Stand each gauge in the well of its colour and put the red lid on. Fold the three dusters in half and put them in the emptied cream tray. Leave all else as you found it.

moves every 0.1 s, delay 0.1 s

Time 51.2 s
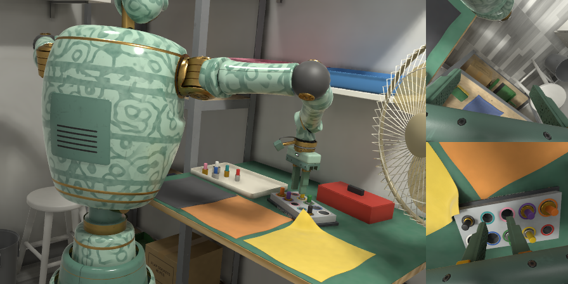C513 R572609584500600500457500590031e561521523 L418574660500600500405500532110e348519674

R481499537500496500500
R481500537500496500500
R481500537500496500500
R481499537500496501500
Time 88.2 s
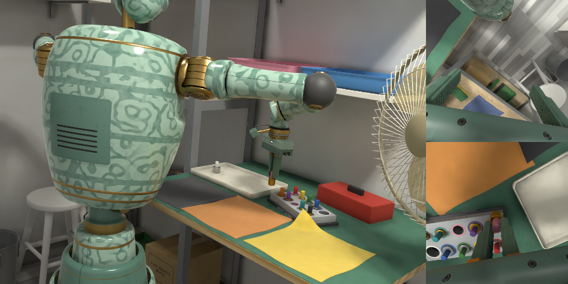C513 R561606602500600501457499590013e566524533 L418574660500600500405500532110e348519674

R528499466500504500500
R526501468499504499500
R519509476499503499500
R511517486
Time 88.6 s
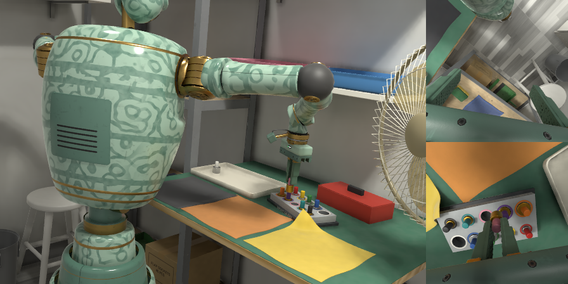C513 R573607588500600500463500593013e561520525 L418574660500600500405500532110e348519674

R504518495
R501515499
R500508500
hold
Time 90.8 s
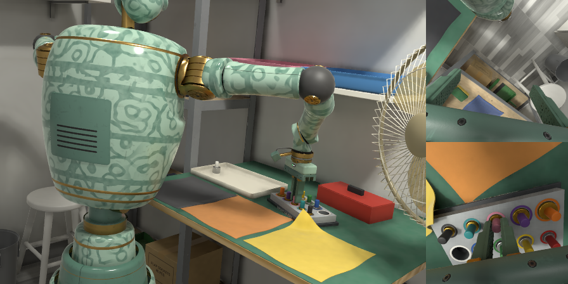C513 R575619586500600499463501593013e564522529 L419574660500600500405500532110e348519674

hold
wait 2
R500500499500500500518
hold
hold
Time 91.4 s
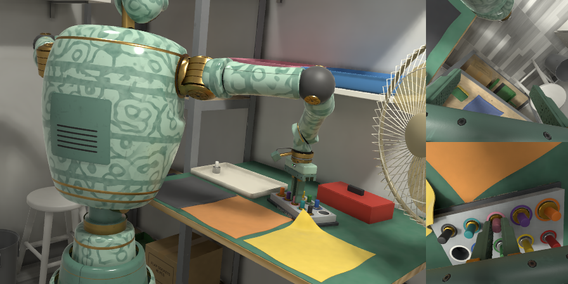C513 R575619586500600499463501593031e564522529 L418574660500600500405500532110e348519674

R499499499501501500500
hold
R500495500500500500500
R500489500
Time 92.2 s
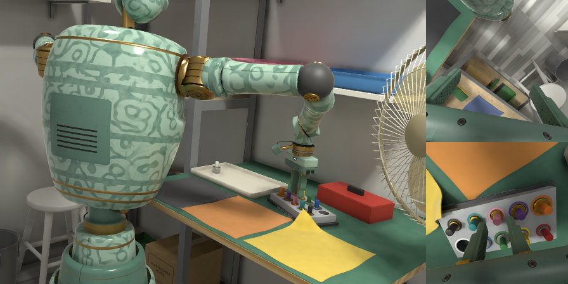C513 R575613586500600500463500593031e562520526 L418574660500600500405500532110e348519674

R500499500
hold
hold
R499495500
R499490501
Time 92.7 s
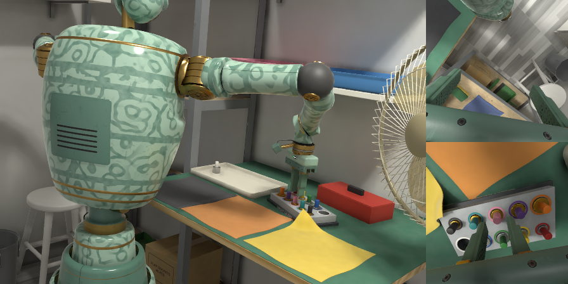C513 R575612586500600500463500593031e562520526 L418574660500600500405500532110e348519674

R494490508500499500500
R489494517500498500500
R483497526500497500500
R480499533500496500500
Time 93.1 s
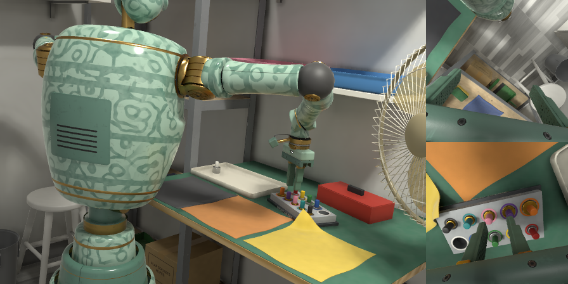C513 R570609593500600500461500592031e564521529 L418574660500600500405500532110e348519674

R478499535500496501500
R477499535500496501500
R478499535500496500500
R478500535500496500500
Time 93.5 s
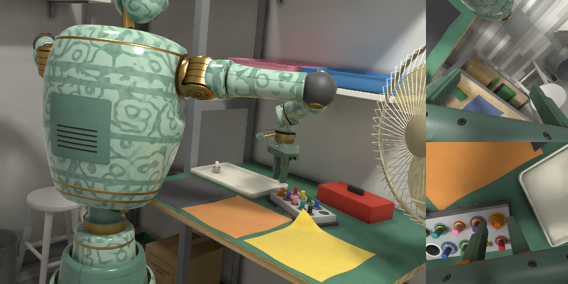C513 R560609607500600500456500590031e569528541 L418574660500600500405500532110e348519674

R478499535500495500500
R478499535500495500500
R478499535501496500500
R478499534501496500500e503512537
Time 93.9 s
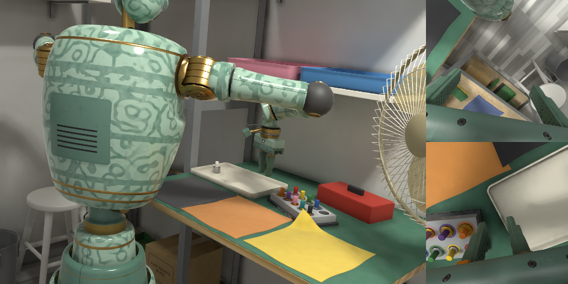C513 R551609622500600500450500587031e572536556 L418574660500600500405500532110e348519674

R478499534500496500500
R478499535500496500500
R478500535500496500500
R478499535501496500500
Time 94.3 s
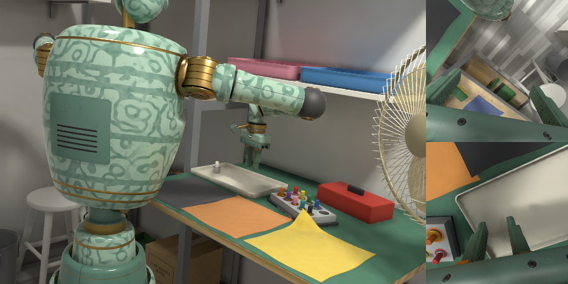C513 R541609637500600499445500584031e571540574 L418574660500600500405499532110e348519674

R478499535501496500500
R478499534500496500500
R478499535500496500500
R478499535501496500500
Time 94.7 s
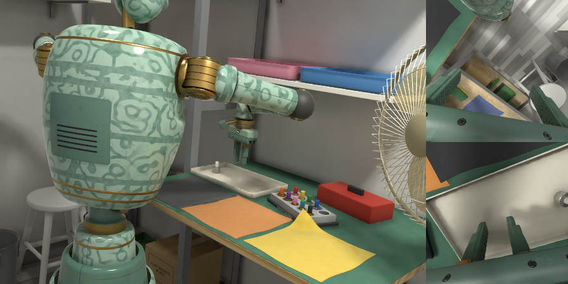C513 R531609652500600499440500580031e566544591 L418574660500600500405499532110e348519674

R478499534501496500500
R478499534500496500500
R478500535500496500500
R478500535501496500500
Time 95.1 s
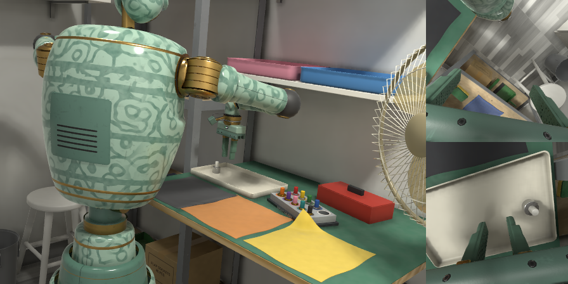C513 R521609667500600499436501576031e557545606 L418574660500600500405499532110e348519674

R480504531501496500500
R484509526501496500500
R490517516
R495524506
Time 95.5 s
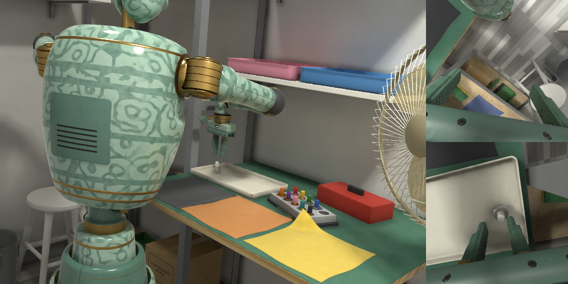C513 R514613678500600499432500573031e549547616 L418574660500600500405500532110e348519674

R499523501
R500517500
R500510500
hold
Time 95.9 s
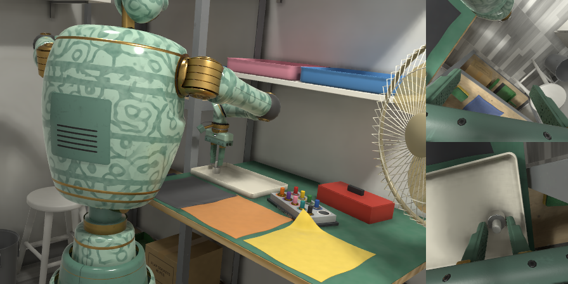C513 R514621678500600500432500573031e547551616 L418574660500600500405500532110e348519674

hold
hold
R500500499500500500469
hold
hold
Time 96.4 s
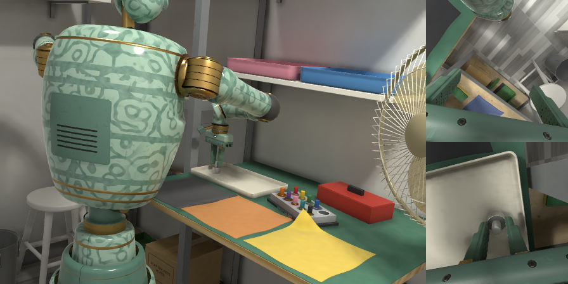C513 R514621678500600500432500573013e547551616 L418574660500600500405500532110e348519674

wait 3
R500493499
R501486498
R504482494
R508482488500501500500
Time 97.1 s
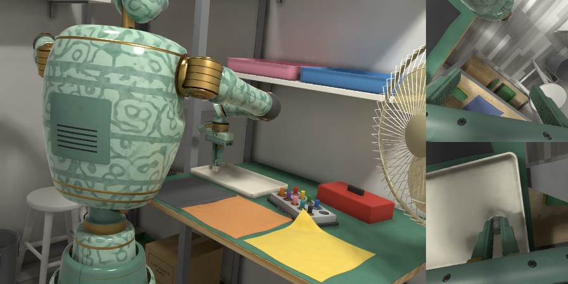C513 R514618678500600500432500573013e549549615 L418574660500600500405500532110e348519674

R515486478500503500500
R521491470500504500500
R524494465500504500500
R524494464500504500500
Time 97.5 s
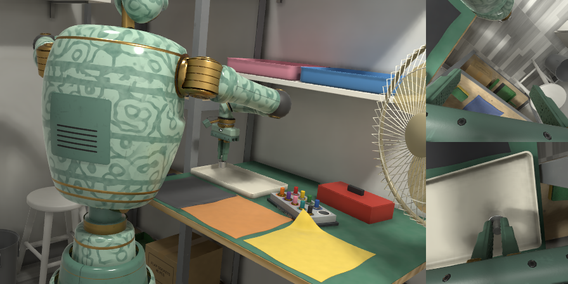C513 R521613668500600501435500576013e558546604 L418574660500600500405500532110e348519674

R524494464499503500500e519497463
R524495465499503500500
R524495465500504500500
R524494465500504500500
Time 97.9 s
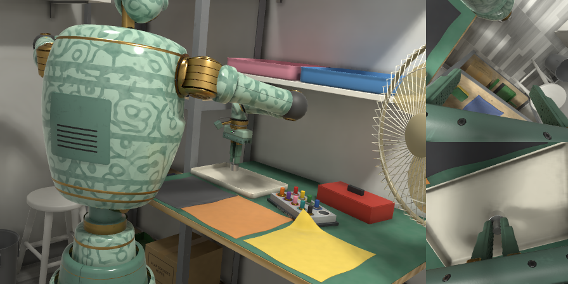C513 R532611653500600501439500579013e567544588 L418574660500600500405500532110e347519674

R524494464499504500500
R523495464499504500500
R523495465500504500500
R524494466500504500500
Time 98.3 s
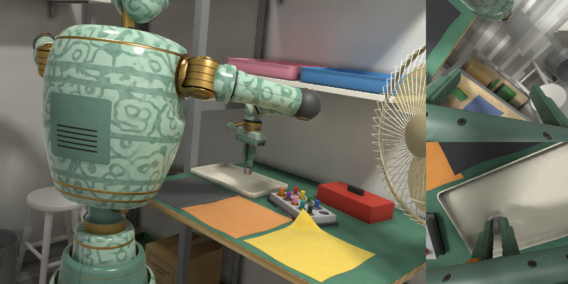C513 R543609638500600500444500583013e571539571 L418574660500600500405500532110e347519674

R524494465500504500500
R524495465500503500500
R524496465499503500500
R524497465499504500500
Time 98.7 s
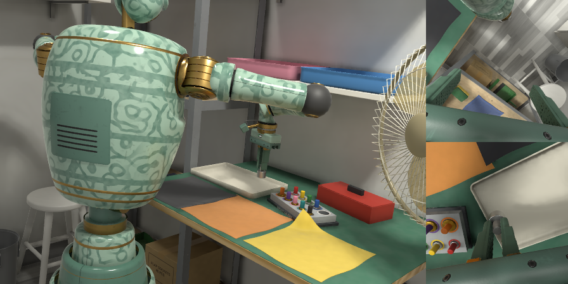C513 R554607624500600501448499585013e572533554 L418574660500600500405500532110e347519674

R524498465500504500500
R524499465500503500500
R524500464500503500500
R524500465500503500500
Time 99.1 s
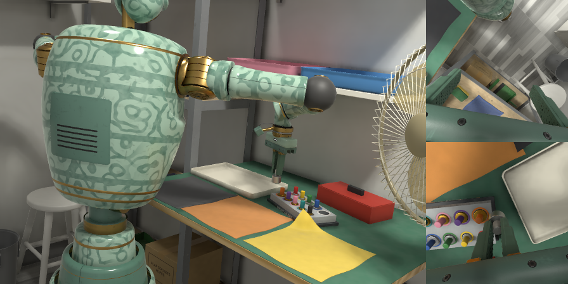C513 R565606609499600500453499588013e569527539 L418574660500600500405500532110e348519674

R524500465500503499500
R524499465499503499500
R524499465499503500500e488490478
R525499465500504500500e487492478
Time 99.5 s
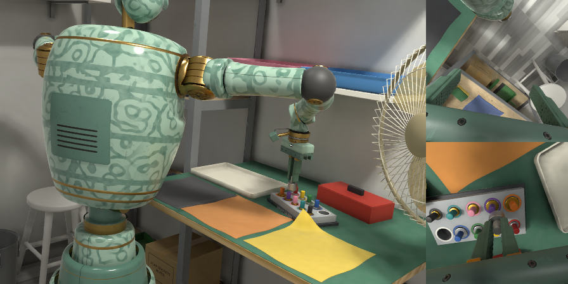C513 R575606594500600500456500590013e564521529 L418574660500600500405500532110e348519674

R525499465
R524499465500503499500
R524500465500504499500
R523501467
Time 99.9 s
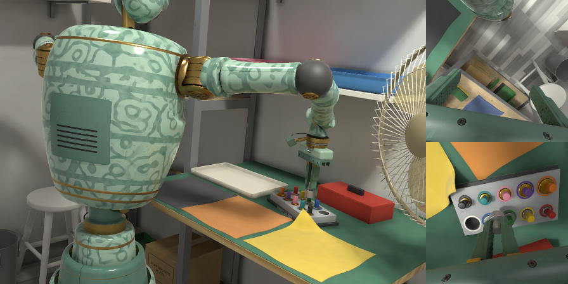C513 R586606580500600500461500592013e559517521 L418574660500600500405500532110e348519674

R517508475500502500500
R510515485
R504517494499501500500e504508504
R501514498
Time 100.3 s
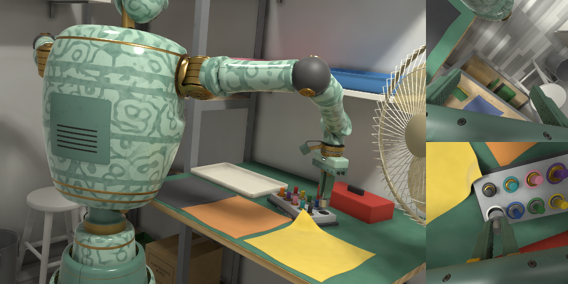C513 R593611570500600500463500593013e559518521 L418574660500600500405500532110e348519674

R500508500
hold
R499499500
hold
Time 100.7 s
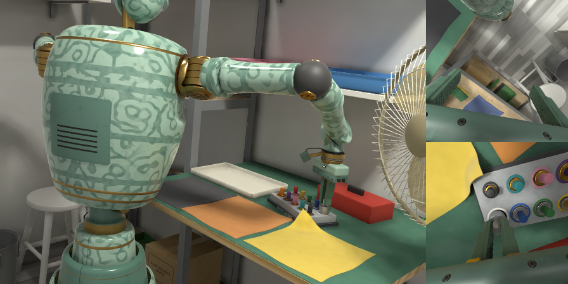C513 R593614570500600500464500593013e559519521 L418574660500600500405500532110e348519674

hold
R500499501
R500500502
R500502501
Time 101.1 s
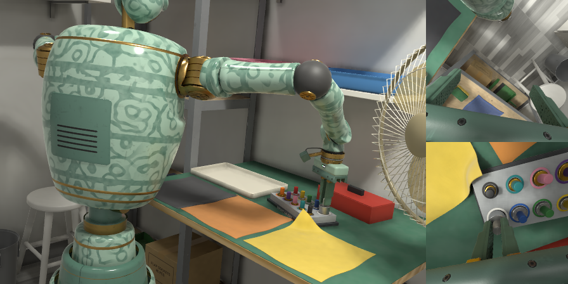C513 R593614571500600500464500593013e560519522 L418574660500600500405500532110e348519674

R500504500
R500504500
R500504500
R499504499
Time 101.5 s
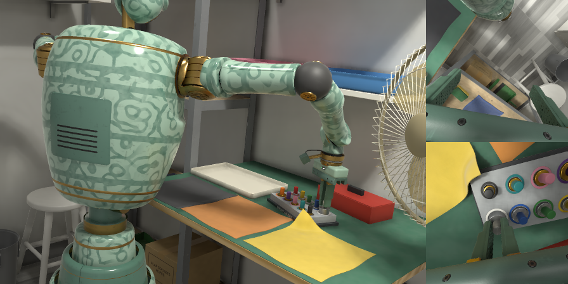C513 R593616571500600500463500593013e560520523 L418574660500600500405500532110e348519674

R499504499
R500503499
R500503500
R500504500
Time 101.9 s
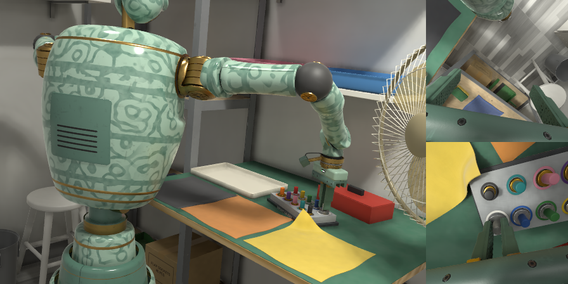C513 R593618571500600500463500593013e561520523 L418574660500600500405500532110e348519674

R500504500
hold
R500499500
hold
hold
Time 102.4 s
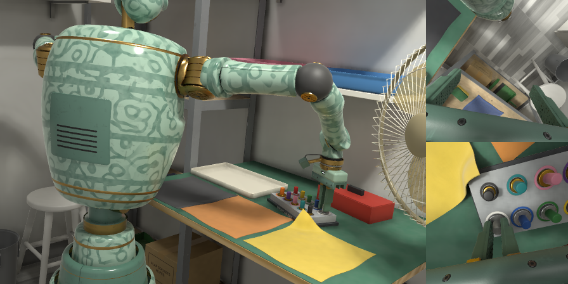C513 R593619571500600500463500593013e561520524 L418574660500600500405500532110e348519674

hold
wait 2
R499500500500500500518
hold
hold
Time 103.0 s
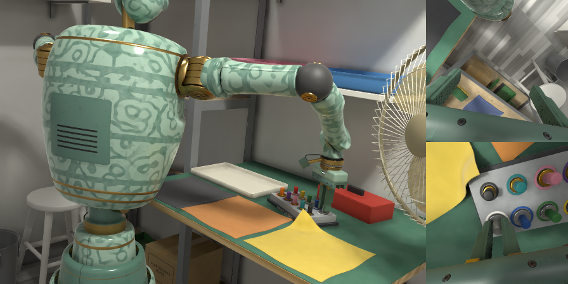C513 R593619571500600500463500593031e561520524 L418574660500600500405500532110e348519674

R500499499
R500497499
R500492500
R500488500
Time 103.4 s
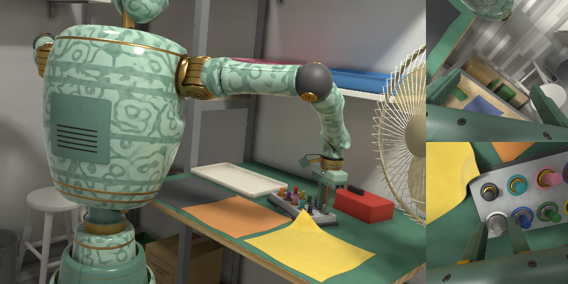C513 R593618571500600500463500593031e561520523 L418574660500600500405500532110e348519674

R499486499
R499487499
hold
hold
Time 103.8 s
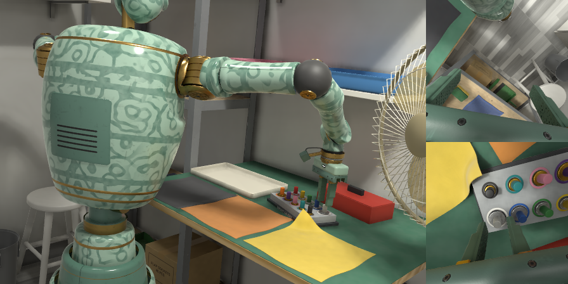C513 R593613571500600500464500593031e559518521 L418574660500600500405500532110e348519674

R500500500
hold
R499499499
R497499496501503500500
R493499493501506500500
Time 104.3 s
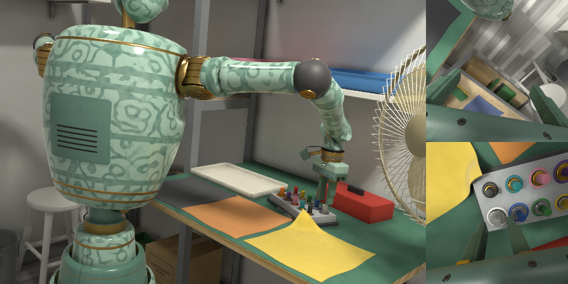C513 R593613571500600500464500593031e559518521 L418574660500600500405500532110e348519674

R489499490500509500500
R486499487500511500500
R483499484500514500500
R481499481500515500500e485495484
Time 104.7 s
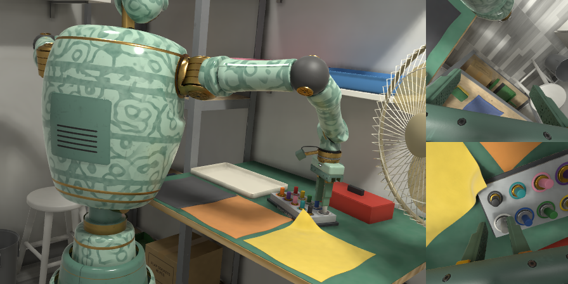C513 R588613566500600501478499597031e555515516 L418574660500600500405500532110e348519674

R480499481500516501500e484495484
R481499481500516501500e484495485
R481499481500516500500e483494485
R480499482500516500500e482494485
